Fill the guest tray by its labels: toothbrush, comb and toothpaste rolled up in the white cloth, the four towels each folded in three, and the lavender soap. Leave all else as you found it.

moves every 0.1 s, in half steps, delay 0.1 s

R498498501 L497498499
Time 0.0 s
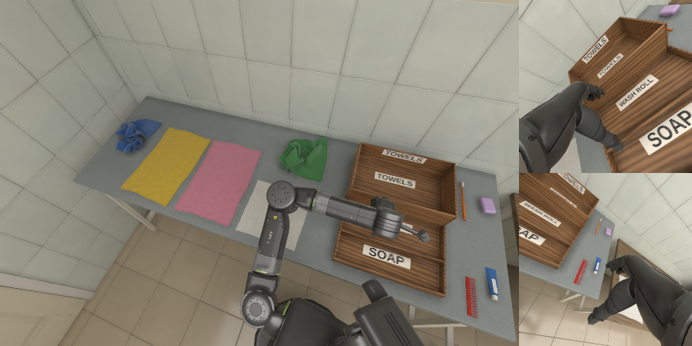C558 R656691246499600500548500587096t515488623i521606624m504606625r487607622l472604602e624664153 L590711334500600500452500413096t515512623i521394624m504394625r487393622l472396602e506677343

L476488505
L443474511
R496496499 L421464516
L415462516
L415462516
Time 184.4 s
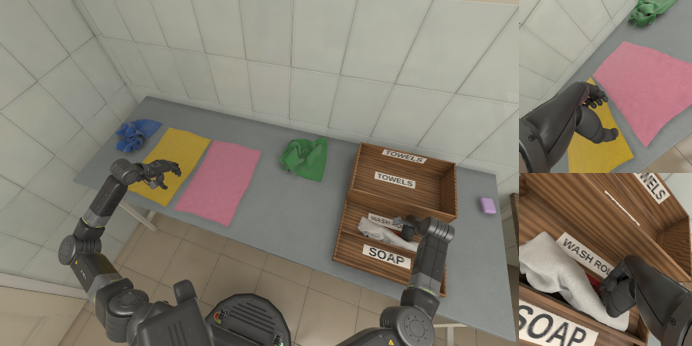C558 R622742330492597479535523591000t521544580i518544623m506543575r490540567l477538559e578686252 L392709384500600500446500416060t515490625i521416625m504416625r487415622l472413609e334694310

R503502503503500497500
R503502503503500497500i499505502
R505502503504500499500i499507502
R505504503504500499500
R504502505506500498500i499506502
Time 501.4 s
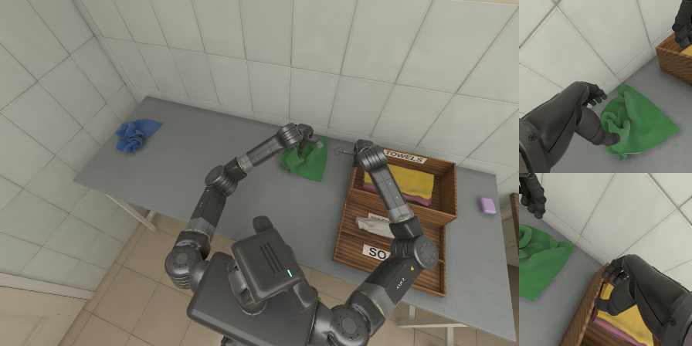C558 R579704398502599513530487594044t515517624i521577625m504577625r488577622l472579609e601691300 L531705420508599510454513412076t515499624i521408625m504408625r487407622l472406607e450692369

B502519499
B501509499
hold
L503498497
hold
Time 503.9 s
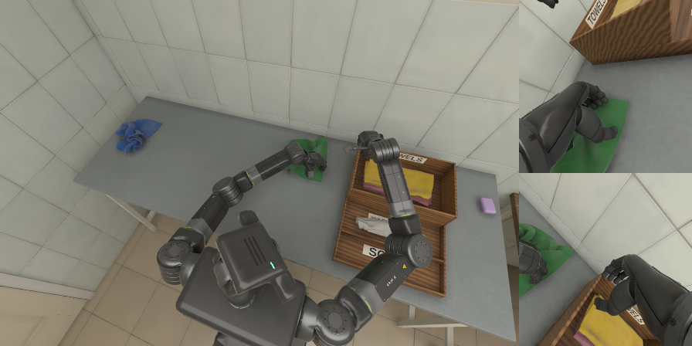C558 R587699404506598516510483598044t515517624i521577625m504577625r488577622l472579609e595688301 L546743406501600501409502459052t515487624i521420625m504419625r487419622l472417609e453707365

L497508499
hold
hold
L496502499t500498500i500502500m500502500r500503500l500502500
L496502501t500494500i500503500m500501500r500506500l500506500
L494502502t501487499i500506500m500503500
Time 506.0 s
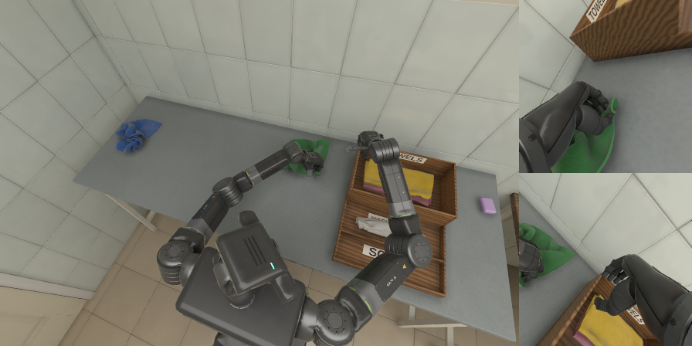C558 R587699403506598516510483598044t515517624i521577625m504577625r488577622l472579609e595688301 L545744409502600501409502459006t517459621i521440624m504438624r487439622l472437609e453707365

L495500504t500494498m500502500r500502500l500502500
Lt500494498i499506499m500502500r500502500
L496500501m500502500r500502500l500501500
Lt500493498l500501500
Li500506499m500502500r500502500l500502500
Lt500492497i500507498m500502500
Lt500491497m500502500r500502500
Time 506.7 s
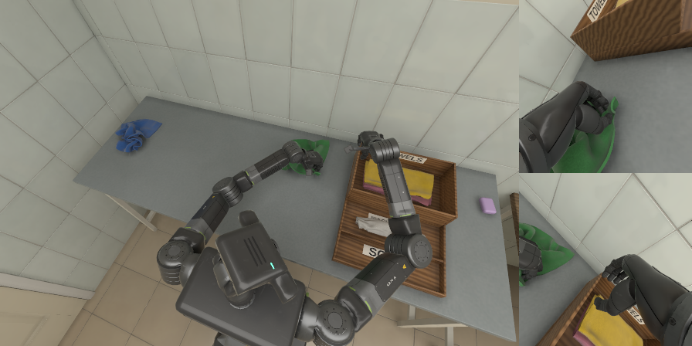C558 R587699403506598516510483598044t515517624i521577625m504577625r488577622l472579609e595688301 L545744410502600501409502459004t516459622i521441625m504441624r487443622l472441609e453706365

Li500507498m500502500l500501500
hold
Li499508498l500501500
Lt500490496m500502499r500501500
Ll500501500
L497500499m500502499
L495496497r500501500
L494492495
L496490493l500501500
L497488490
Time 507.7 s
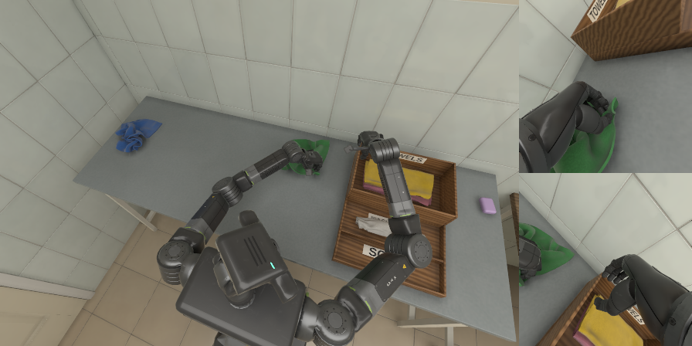C558 R587700404506598516510483598044t515517624i521577625m504577625r488577622l472579609e595688301 L544743410501600501409502459003t516459622i520441625m504442624r487445622l472443609e452706365

L495486491t501489496i500509497
L493486490e494492506
R491500499 L488488483500504500500
R485502500498500501500t500499500i500501500m500501500r500501500l500501500 L482492474500508500500m500502499r500501500
R481502500 L478496469500510500500
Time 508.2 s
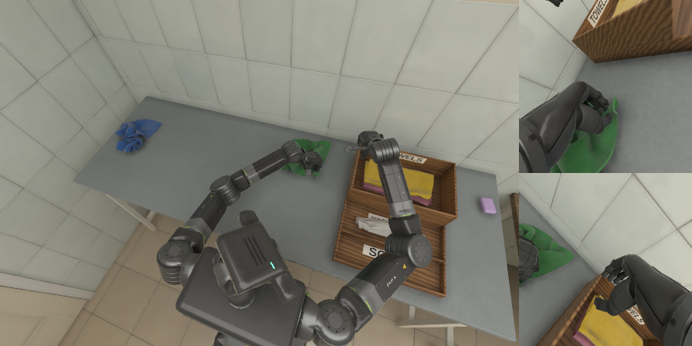C558 R586700404506598516510483598044t515517624i521577625m504577625r488577622l472579609e594688302 L543740406501600501408502461003t516459622i521441625m504442624r487445622l472444609e448707367

R481500500498500501500 L476494470499510498500
R481502500 L478494469498510501500
R484502501498500501500t500499500 L478494469498510501500
R484502501 L480494469500510500500
R483502499498500501500i500501500m500501500r500501500l500501500 L476496470500508500500
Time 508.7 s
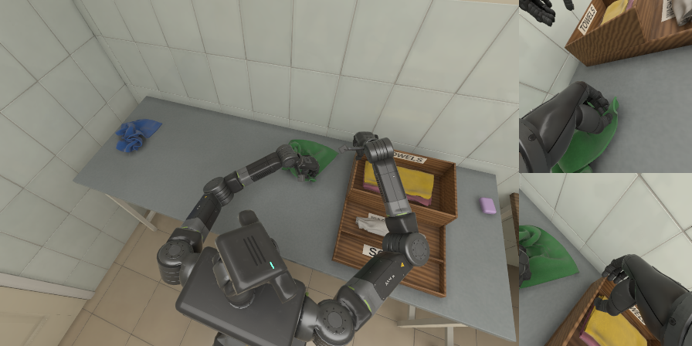C558 R582701404505599514510485598046t515516624i521577625m504578625r488578622l472580609e593689303 L537739398502600500405502469003t516459622i521441625m504443624r487446622l472444609e441710367

R481502500 L478496469500508500500
R481502500498500501500t500499500 L476494470500510500500
R481504500 L475496472498510501500
R484504501498500501500r500501500l500501500 L469498476498510501500
R482504502 L469498476500510500500
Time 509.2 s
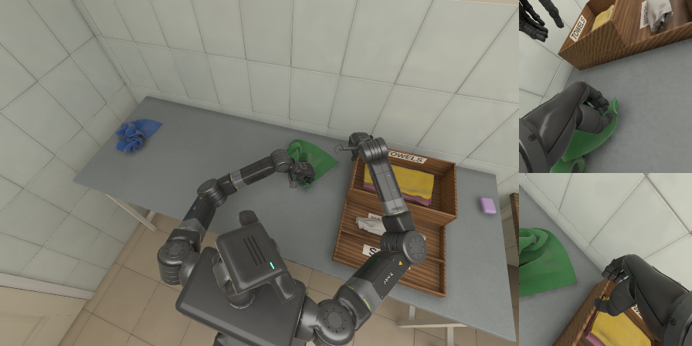C558 R578702404505599513510486599048t515515624i521578625m504579625r488579622l472581609e592689304 L532739391502600500403502477003t517459622i521441625m504443624r487446622l472444609e435712367

R482504502498500501500t500499500i500501500m500501500 L468498477500510500500
R481506500496500501500 L468498477500510500500
R484506501 L468498478500510500500
R482506502498500501500 L470496478498512501500
R482506502t501499500i500501500m500501500r500501500l500501500 L469498476498512501500
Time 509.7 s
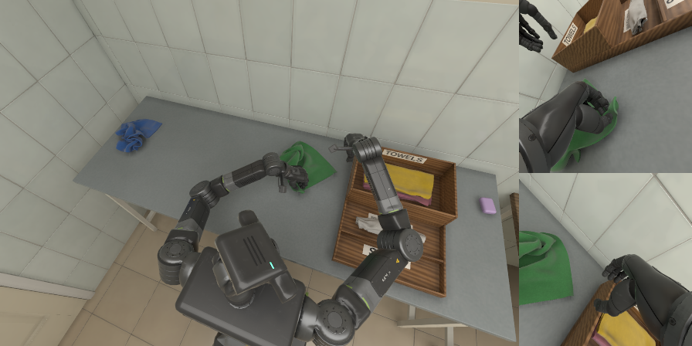C558 R574704405504599511511489599049t514515624i521579625m504579625r488580622l472581609e591690306 L524739386502600501401502486002t517459622i521441625m504443624r487446622l472444609e427714367

R482504502498500501500 L468498477500510500500
R481504500 L468498477500510500500
R483506499498500501500 L469498476500510500500
R485506500496498501500 L472498477500510500500
R489502499 L481498487
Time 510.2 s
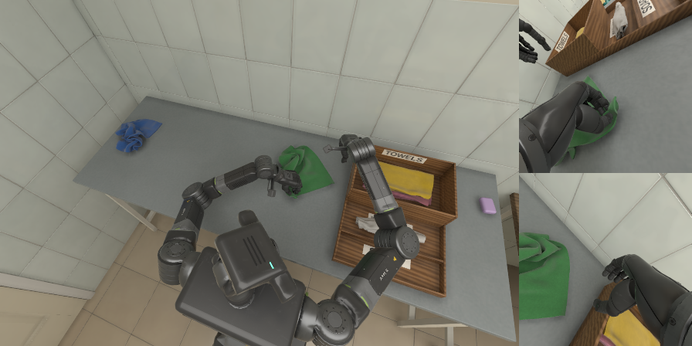C558 R569707405503600509510491599051t515514624i521580625m504580625r488580622l472582610e589691308 L516739379502600500400502496002t517459622i521441625m504443623r487446622l472444609e418716366

R494498500500500500500 L492498496
L499498498
R499498498
hold
hold
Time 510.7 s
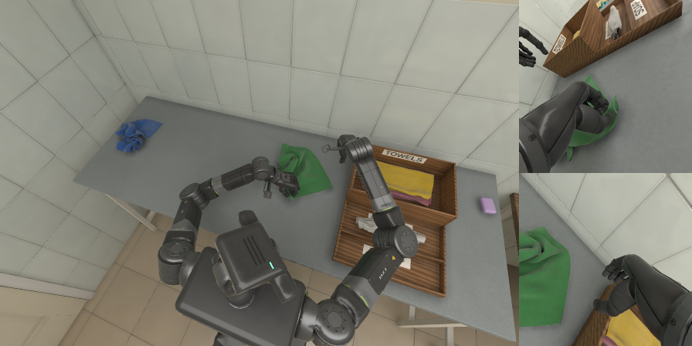C558 R569707405503600508510492599051t515514624i521580625m504580625r488580622l472582610e588691308 L514739378502600500400502498002t517459622i521441625m504443623r487446622l472444609e417716365

L499498498
L502498499
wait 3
R497500497 L497498499499500498500
R484512490498504501500 L495496497498502488500
R472526484498506501500 L495496497500504479500
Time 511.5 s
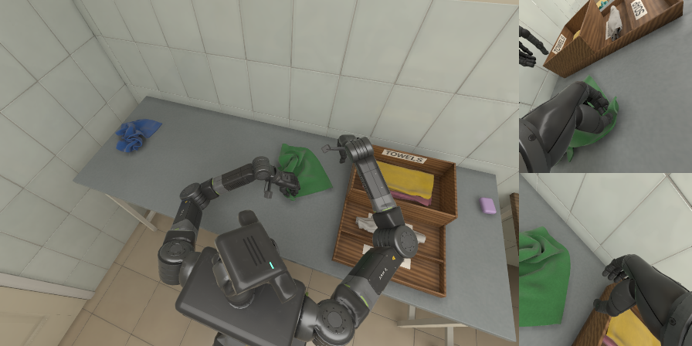C558 R568707405503600508511492599051t515514624i521580625m504580625r488580622l472582610e589692308 L515739378503600500400503498002t517459622i521441625m504443623r487446622l472444609e416717365

R465532482498508501500 L493498498500504473500
R466532479496508501500e501514496 L494498500500504473500e461520481
R466532479497508503500 L494500500500506473500
R469532480497508503500 L496498499500506473500
R469534480496508501500 L495500497498504473500
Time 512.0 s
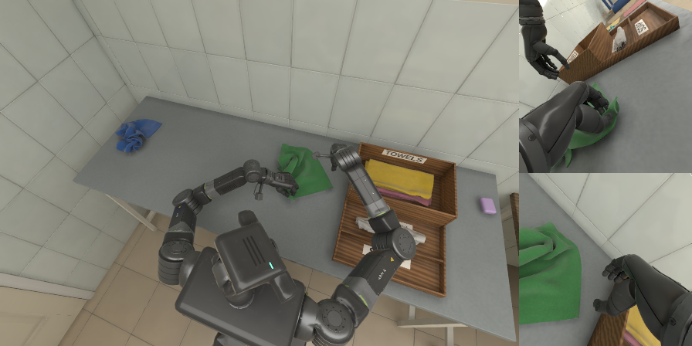C558 R560716400502600506518494598051t515514624i521580625m504580625r488580622l472582610e588697307 L514739378527596499404527503002t517458622i521440625m504443623r487446622l472444609e407723359

R469534480496508501500 L495498497498504473500
R474538485497510503500 L497500499499504484500
R482544489498512501500
R487548492498512501500
R488550489498512501500 L499498498
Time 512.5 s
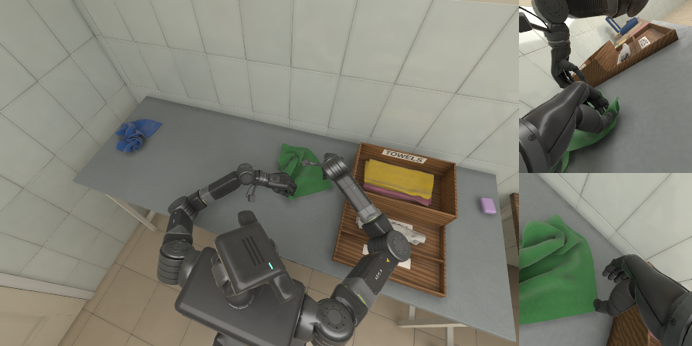C558 R554726397501600503526497596051t515514624i521580625m504580625r488580622l472582610e587701306 L514738378541591497409541505002t517458622i521440625m504443624r487446622l472444609e404726356

R488548489498512501500
R487546492498512501500
R492536494
R497522497
R499516498
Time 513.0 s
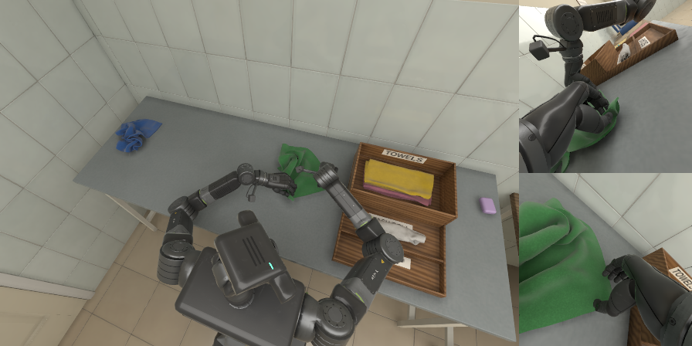C558 R551739395500600501535499593051t515514624i521580625m504580625r488580622l472582610e584709305 L514738378540591497409541505002t517458622i521440625m504443624r487446622l472444609e404726356

R499516498
R499516498e501502497
R499514498
hold
hold
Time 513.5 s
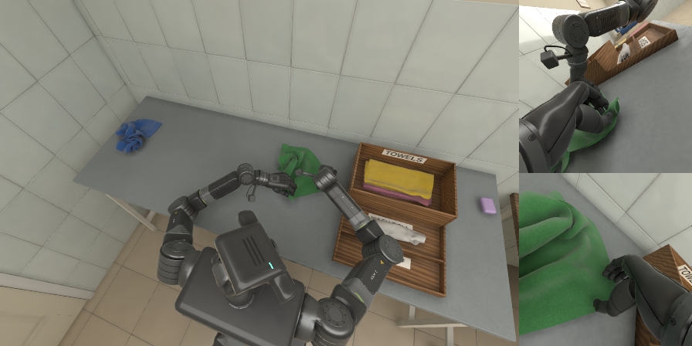C558 R551743395500600501535499594051t515513624i521580625m504580625r488580622l472582610e584709305 L514738378540591497409540505002t517458622i521440625m504443624r487446622l472444609e404726356

hold
R499504498502500499500t500501500r500497500l500497500 L500498500
R497504499t500508500i499496500m500498500r500494500l500494500
Rt501515499i499493500m500497500 L501498502
R497504499t501519498i500491499m500495499
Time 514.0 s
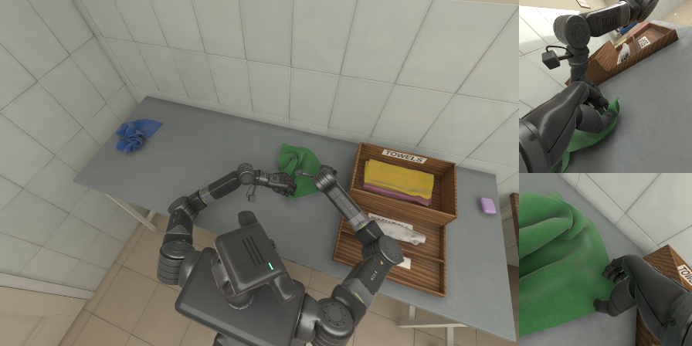C558 R551743395501600502535497594044t515519624i521577625m504579625r488576622l472577610e584710305 L514738378540591497409540505002t517458622i521440625m504443624r487446622l472444609e404726356

R497504499t501516497i500491499m500494499r500497500l501497500 L501498502
R495502497t501512498i500492499m500493500r500495500l501495500
R495502497t500508498i500493499m500494500r500494500l500494500 L500498500
Ri500494499m500495500r500494500l500494500 L498498501
R497502497500500500500t500502500i500495500m500496500r500495500l500495500 L499496503
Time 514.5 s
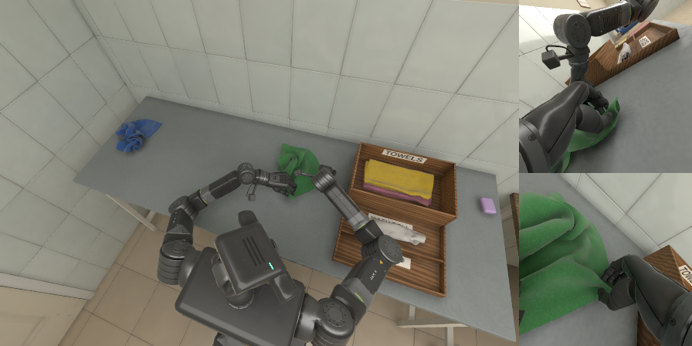C558 R550744395501600503535497593015t516537621i521565624m504570624r488569622l472571610e584710305 L514739379540591497409541505002t517458622i521440625m504443624r487446622l472444609e404726356

R495500497m500497500r500496500l500496500
Rm500497500r500497500l500497500 L500498500
R497502499t500502500i500497499m500497500r500496500l500497500 L500498500
R497502499m500497500l500497500 L501498502
R496500499t500503499i500497499r500497500
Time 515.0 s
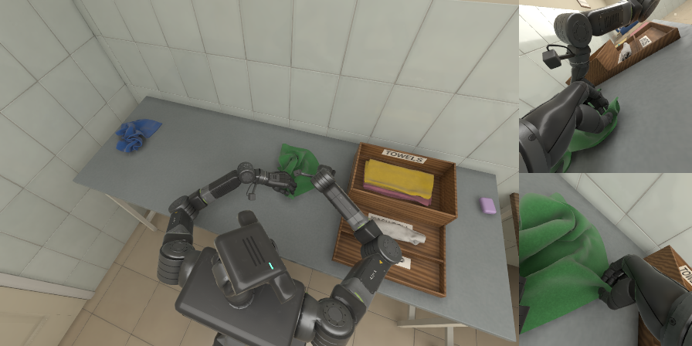C558 R549744395501600503535497593009t516539621i521561623m504565624r488563622l472565610e584710305 L514738380540591497409540505002t517458622i521440625m504443624r487446622l472444609e404726357

Rt500505499i500496500m500497500l500498500 L501498502
R497500499t500506499l500498500
R497500497i500496500m500498500r500499500 L500498500
R495500497t500506498i500496499m500497500r500497500l500498500 L498498501
Rt500507498i500495499l500497500 L499498503
